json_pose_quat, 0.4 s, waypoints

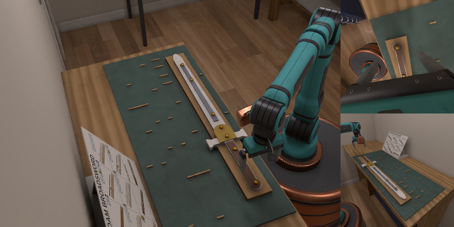R 464 451 161, -1 0 -100, 98 19 -1, 110. Base. Camera 812 1183 1167, -7 -71 -70, -99 15 -5
{"arm": {"position": [0.464, 0.451, 0.161], "rotation": [0.001, -0.635, -0.772, 0.003], "gripper": 0.110}, "base": [0.000, 0.000, 0.000]}

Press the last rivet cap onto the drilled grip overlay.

{"done": true}
